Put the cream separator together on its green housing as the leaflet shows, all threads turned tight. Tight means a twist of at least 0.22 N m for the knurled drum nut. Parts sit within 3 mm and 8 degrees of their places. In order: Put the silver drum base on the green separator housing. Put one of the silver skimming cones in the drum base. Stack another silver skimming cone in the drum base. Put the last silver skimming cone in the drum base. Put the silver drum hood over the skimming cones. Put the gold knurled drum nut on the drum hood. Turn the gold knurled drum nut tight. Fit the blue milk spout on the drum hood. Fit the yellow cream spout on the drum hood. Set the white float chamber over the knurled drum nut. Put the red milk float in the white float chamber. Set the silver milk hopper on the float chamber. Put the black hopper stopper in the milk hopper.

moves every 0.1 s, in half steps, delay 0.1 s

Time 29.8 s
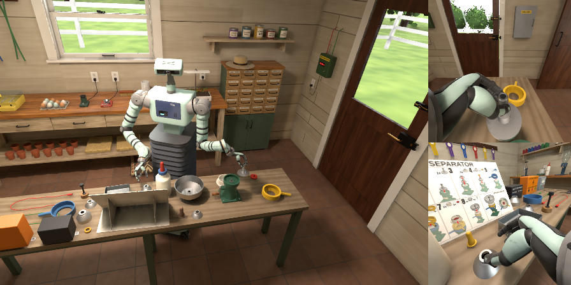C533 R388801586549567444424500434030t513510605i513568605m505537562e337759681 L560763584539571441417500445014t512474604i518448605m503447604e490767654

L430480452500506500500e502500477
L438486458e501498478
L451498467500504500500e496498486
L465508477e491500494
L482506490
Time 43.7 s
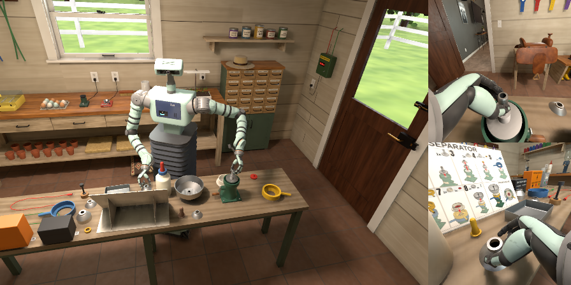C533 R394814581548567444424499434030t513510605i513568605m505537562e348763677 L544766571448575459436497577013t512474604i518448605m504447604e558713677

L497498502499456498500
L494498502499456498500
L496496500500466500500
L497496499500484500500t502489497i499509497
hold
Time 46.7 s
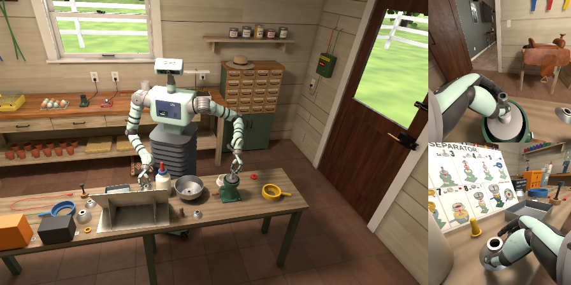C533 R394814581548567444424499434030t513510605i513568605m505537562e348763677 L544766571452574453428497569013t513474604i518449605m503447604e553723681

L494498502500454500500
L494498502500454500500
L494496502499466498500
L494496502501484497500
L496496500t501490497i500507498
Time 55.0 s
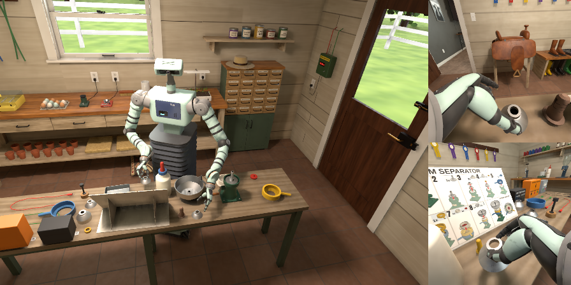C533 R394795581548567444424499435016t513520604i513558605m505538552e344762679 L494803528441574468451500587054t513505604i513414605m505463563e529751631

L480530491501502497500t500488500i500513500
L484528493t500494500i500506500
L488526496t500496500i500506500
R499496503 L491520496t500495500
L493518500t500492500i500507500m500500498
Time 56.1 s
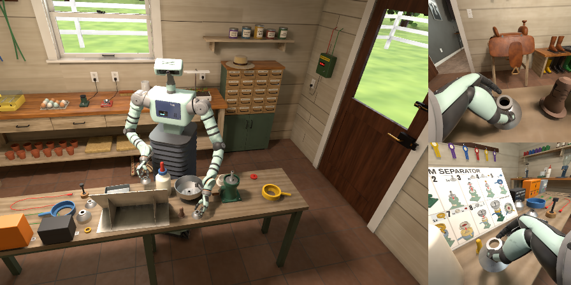C533 R394795581548567444424499435016t513520604i513558605m505538552e344762679 L489815525442575468452500588029t513490604i513432605m505464562e520754625

Lt500488500i500512500
Lt500488500i500512500
Lt500497500i500503500
Lt501493498i501506498m500500498
Lt501488497i501511497m500500497
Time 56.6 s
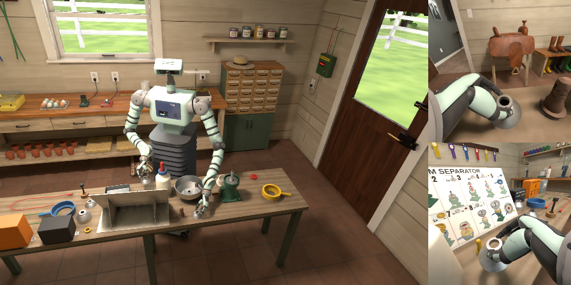C533 R394795581548567444424499435016t513520604i513558605m505538552e344762679 L489814525442575468452500588017t513482605i513440606m505464562e520754625

R501480494500498500500e490496488 L498476501t501487497i501512497
R504450483500496500500e488494474 L497438502i501513497m500500497
R505424473500496500500e493496467 L487408506t501487497e532492520
R506406468499496498500e498496456 L474390512498502501500m500500497
R507396462499494498500e501494445 L457386515
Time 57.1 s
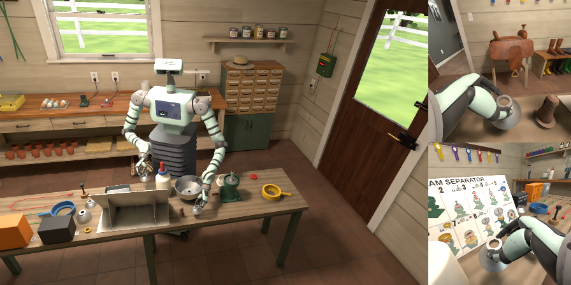C533 R395780575550567445426500432016t513520604i513558605m505538552e343761672 L486797526442575468452500588015t513480604i513442605m505464558e526752629

R506394461500494500500e507490439 L442390520500502500500
R506394461500494500500e512490433 L428398524500504500500m500500498
R507394462500494500500e517486430 L418406528
R507396462500494500500e522484427 L409416531
R507394462e525478423 L403422533501502502500t500487497m500499498
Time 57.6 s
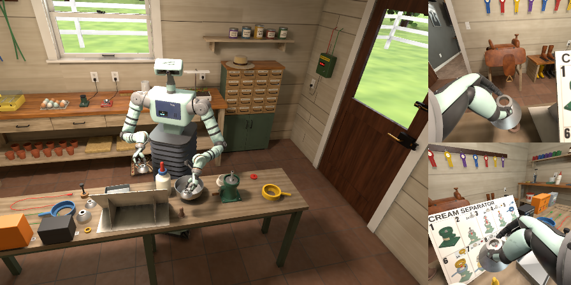C533 R397754565553567448430500428016t513520604i513558605m505538552e345759657 L469773532441575469454501589015t513480604i512442605m505464555e523754630

R505398464498496501500 L403430533501504502500
R506404465498494501500 L404434532
R505414471 L412440529
R504426476499496498500e513464442 L423448527500502500500e437504476
R504438481e496460448 L437456523e448500478
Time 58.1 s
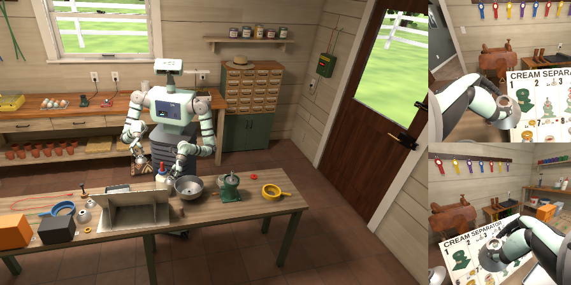C533 R399729555555567451433500425016t513520604i513558605m505538552e353751637 L444755540440575470455500589015t512480604i512442605m505463553e505759624

R504446483498498501500e491462456 L449464520500502500500
R503462489e492470469 L466476514
R501482497 L485488507
hold
hold
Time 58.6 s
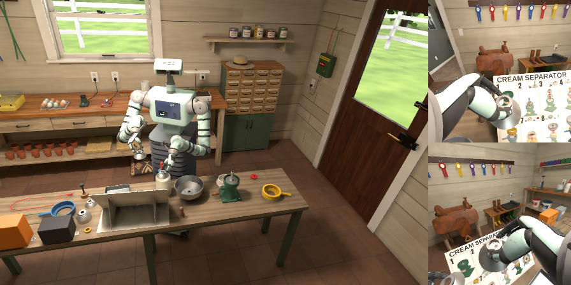C533 R399719551556567451435499424016t513520604i513558605m505538552e352743627 L434749544440575471456500590015t512480604i512442605m505463553e495759620

hold
hold
hold
B500500505
B499500513
B499500521
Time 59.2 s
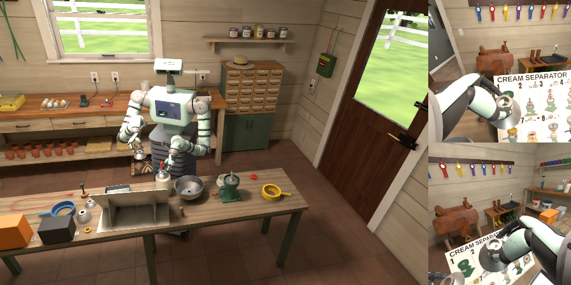C533 R400719551556567452435499424016t513520604i513558605m505538552e353743626 L435749544441575470455500589015t512480604i512442605m505463553e496759622

B499500530
B498500539
B498500547
B498499554
B497499560
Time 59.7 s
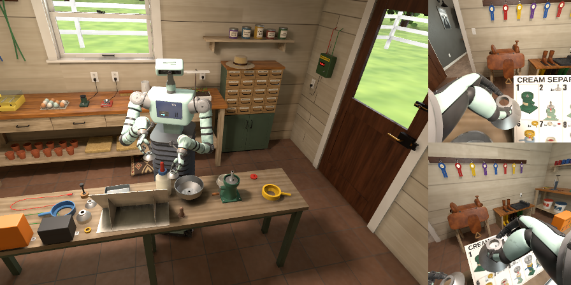C533 R416719549562567459445499416016t513520604i513558605m505538552e359743618 L451749546445575463444500583015t512480604i512442605m505463553e502759630

B496500566
B496500571
B497500574
B497500577
B496499579
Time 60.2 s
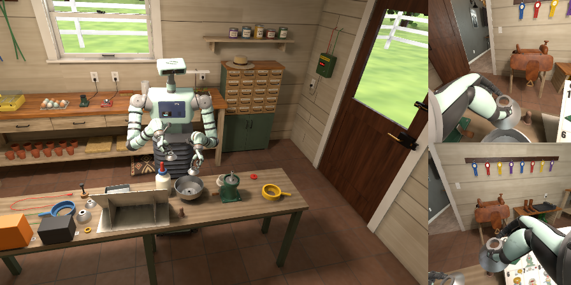C533 R448719551570567476469499405016t513520604i513558605m505538552e375743603 L483749558456575450425500566015t512480604i512442605m505463553e510759652

B496499580
B496500579
B496500578
B496499576
B497499572
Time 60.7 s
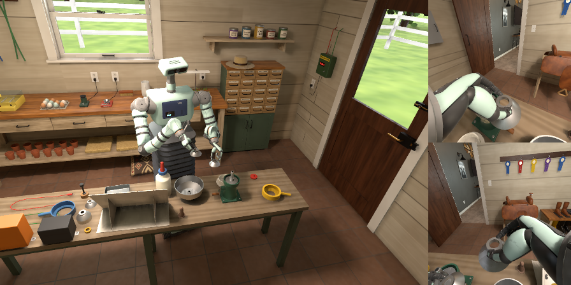C533 R484719564574567499499499400016t513520604i513558605m505538552e399743592 L516749581473575439408500540015t512480604i512442605m505463553e513759679

B497500567
B497500562
B497500556
B498500550
B498499542
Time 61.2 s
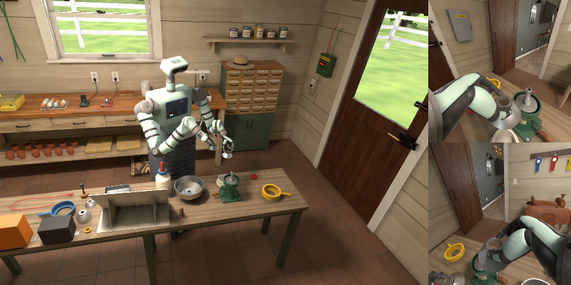C533 R510719583572567517524499403016t513520604i513558605m505538552e421743588 L536749607489575434401500516015t512480604i512442605m505463553e509759701

B498499534
B499500525
B499500516
B500500507
hold
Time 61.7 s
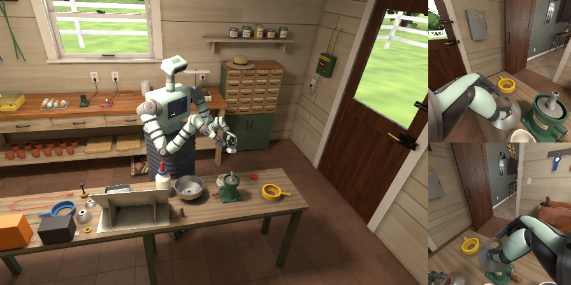C533 R520719594570567526535499407016t513520604i513558605m505538552e431743588 L543749620497575433400500504015t512480604i512442605m505463553e505759711

hold
hold
hold
hold
hold
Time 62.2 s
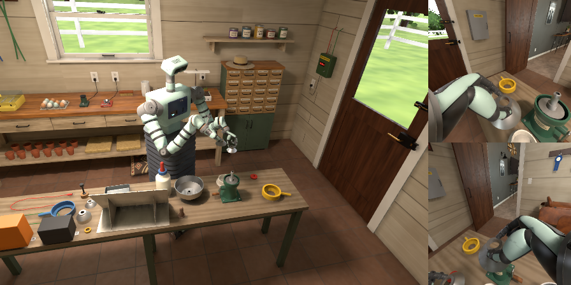C533 R520719594570567526536499407016t513520604i513558605m505538552e431743588 L543749621497575433400500504015t512480604i512442605m505463553e505759711

hold
R514520484
R531542466500502500500
R542558454500504500500
R547568447
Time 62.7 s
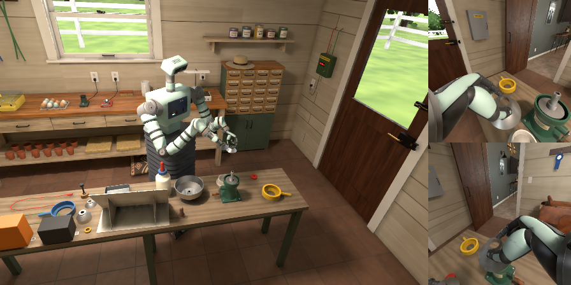C533 R525726589570567525535499406016t513520604i513558605m505538552e429743586 L543749621497575433400500504015t512480604i512442605m505463553e505759711

R547572447499504498500e492492484
R546570450
R542568454502504499500
R537564460
R527560469499502498500
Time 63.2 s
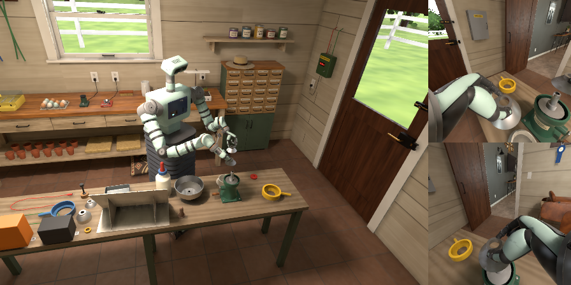C533 R539748574570567524532500405016t513520604i513558605m505538552e429741584 L543749621497575434400500504015t512480604i512442605m505463553e505759711

R518556477499502498500
R509548487e503500505
R501538497e499502503
R498522501
hold
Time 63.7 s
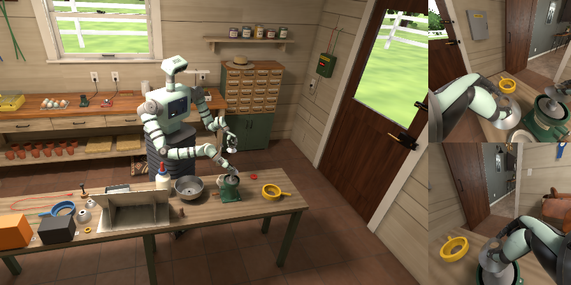C533 R542760571571567523531500405016t513520604i513558605m505538552e430741585 L543749621497575434400500504015t512480604i512442605m505463553e505759711

hold
hold
R496504500
R494514502
R496522500
R497526502
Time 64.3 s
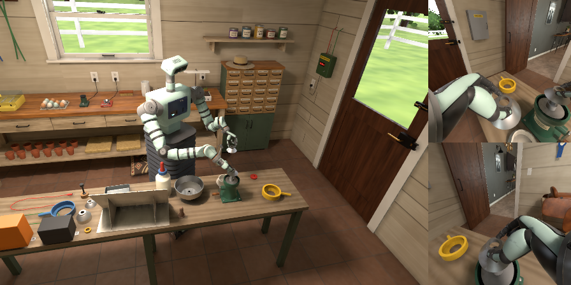C533 R542762571571567523531499405016t513520604i513558605m505538552e429742585 L543749621497575434400500504015t512480604i512442605m505463553e505759711

R497526502
R498528501
R499526503
R497522502
R497520499
